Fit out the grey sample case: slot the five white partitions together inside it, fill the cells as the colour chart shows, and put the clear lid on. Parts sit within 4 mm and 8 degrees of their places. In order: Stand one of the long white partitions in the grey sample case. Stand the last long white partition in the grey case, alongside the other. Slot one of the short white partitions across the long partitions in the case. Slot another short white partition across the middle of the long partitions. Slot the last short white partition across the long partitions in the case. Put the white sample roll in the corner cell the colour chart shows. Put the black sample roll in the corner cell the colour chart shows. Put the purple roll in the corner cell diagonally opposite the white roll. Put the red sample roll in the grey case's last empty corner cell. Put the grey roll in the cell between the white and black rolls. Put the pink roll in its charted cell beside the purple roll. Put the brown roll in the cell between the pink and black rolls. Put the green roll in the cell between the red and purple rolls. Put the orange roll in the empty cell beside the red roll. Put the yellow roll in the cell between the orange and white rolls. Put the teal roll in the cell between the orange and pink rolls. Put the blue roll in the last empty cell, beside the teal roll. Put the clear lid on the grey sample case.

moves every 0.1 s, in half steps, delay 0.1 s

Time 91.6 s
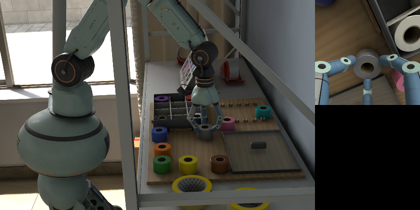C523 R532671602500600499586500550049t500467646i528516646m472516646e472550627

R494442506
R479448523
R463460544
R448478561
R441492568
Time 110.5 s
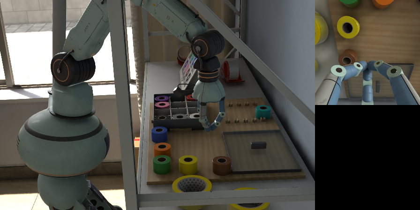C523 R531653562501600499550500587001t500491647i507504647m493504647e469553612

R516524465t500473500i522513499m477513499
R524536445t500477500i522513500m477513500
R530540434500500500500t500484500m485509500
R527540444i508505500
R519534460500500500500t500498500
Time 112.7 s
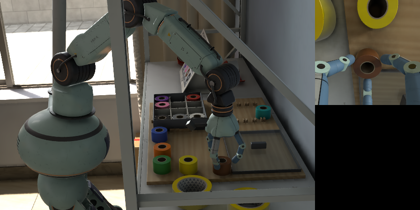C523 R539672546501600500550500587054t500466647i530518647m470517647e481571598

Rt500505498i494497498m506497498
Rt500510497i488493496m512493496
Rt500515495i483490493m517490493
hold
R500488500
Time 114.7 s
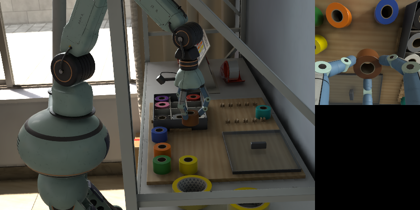C523 R518653593501600499550500586049t500468646i528516646m472516646e457542628

R457500599
R457498599
R457498599
R457500599
R458502597
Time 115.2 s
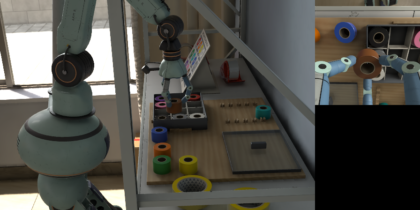C523 R506653620501600499550500586049t500468646i528516646m472516646e442536639

R458504596
R464514581
R478532550
R491538525
R500522509
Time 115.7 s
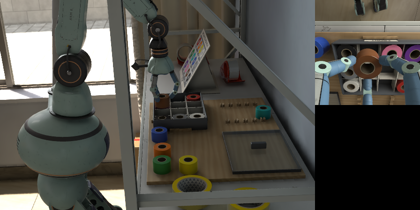C523 R497658640501600499550500587049t500468646i528516646m472516646e434534643

hold
Rm516489494
hold
R501504498
R501510498
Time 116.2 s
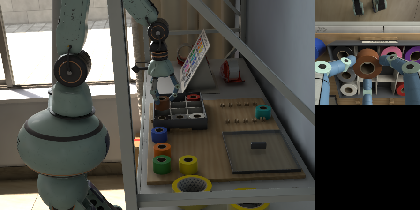C523 R497660640501600500550499586049t500468646i528516646m472516646e436534643

R500516500
R498516499
R497518501
R497520501
R500522500
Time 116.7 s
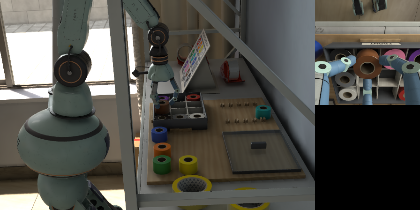C523 R496664640501600500550499587049t500468646i528516646m472516646e439535643

R501522498
R500522500
R500518500
R500514500
hold
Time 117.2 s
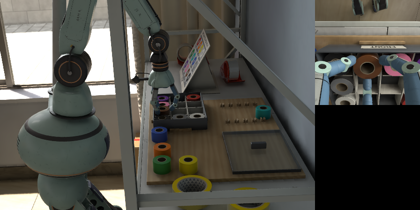C523 R496670640501600500550500587049t500468646i528516646m472516646e445537642

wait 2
Rt500508498i491494497m509494497
Rt500501500i499499500m501499500
Rt500498500i502501500m498501500
Rt500496500i503502500m497502500
Rt500496500i503502500m497502500
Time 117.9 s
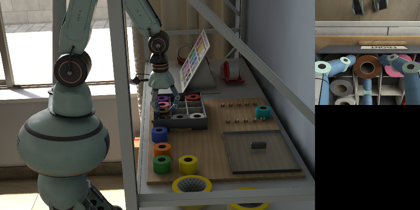C523 R497670640501600500550499587053t500465647i530517647m470517647e446537642

hold
Ri502501500m498501500
hold
R500490500
R500468500
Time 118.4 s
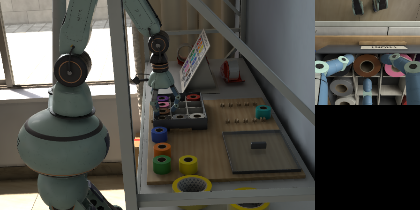C523 R497670640501600500550499587059t500462647i532519647m467519647e446537642

R499452488500498500500
R499452463500496500500i501500500
R500464436499494502500
R499484411499492502500t500499500
R499498400500492500500
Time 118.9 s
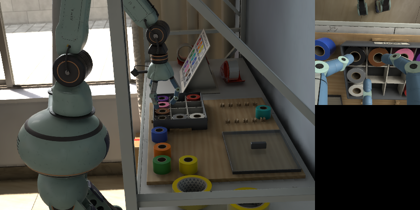C523 R496659630501600500547499588060t500462647i533519647m467519647e437535642

R499502395500490500500
R499500395497490501500
R497500394497490501500
R498502393497490501500
R497502394497492501500
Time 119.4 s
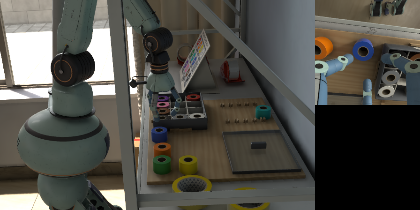C523 R496659602501600501539499592061t500461647i533519647m467519647e442536637

R498502393497492501500
R497502394497490501500
R499502395498490499500
R498502393498490499500
R497502394497490501500
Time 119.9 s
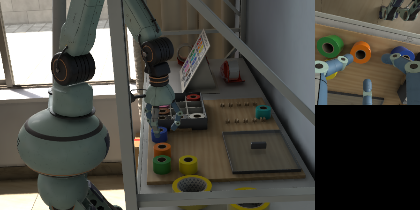C523 R495659573501600501531499595061t500461647i533519647m467519647e450540624

R499502395497490501500
R499510411497492501500
R499528443
R499532472498498499500
R500518491m500501500
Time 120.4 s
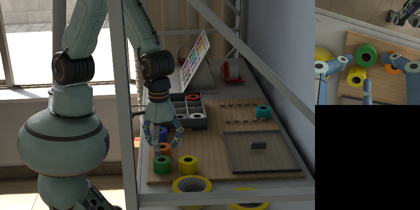C523 R494663551500600500524500597061t500461647i533519647m467519647e456546609

hold
hold
R499518502
R501534503
R501538503
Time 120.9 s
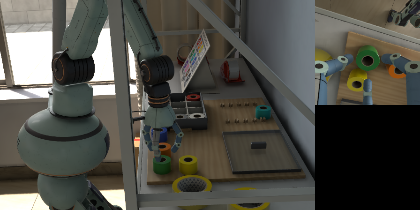C523 R494667551500600500524500597061t500461647i533519647m467519647e457548607

R499532502
R499520502
R500506500
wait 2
Rt500505500i496498500m504497500
hold
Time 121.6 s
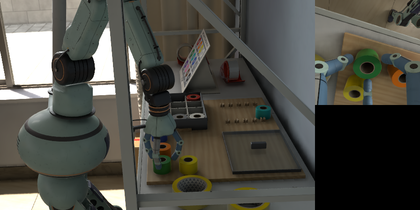C523 R494672551500600500524500597061t500461647i533519647m467519647e460550604

Rt500505500i496498500m504497500
Rt500505500i496498500m505497500
Rt500501500i496498500m501500500
Rt500501500i499500500m502499500
Rt500506498i493496498m508495497
Rt500512496i487492495m514491494
Rt500515495i483490493m518489493
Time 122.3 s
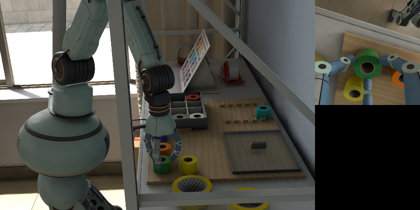C523 R494672551500600500524500597051t500466647i529516647m471517647e460550604

hold
R500486500
R500464500
R500446500
R500436500
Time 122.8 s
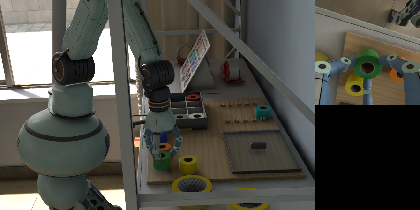C523 R495667551501600500524500597049t500467646i528516646m472516646e458549606

R502436513
R505440534500498500500
R508456561500496500500
R513480586500494500500
R516496599500494500500
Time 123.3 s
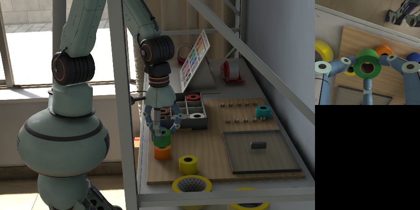C523 R496653561501600499522501598049t500467646i528516646m472516646e452542617

R516500603502494501500
R515500605502494501500
R514500602500494500500
R514500602502494501500
R516500603503494499500
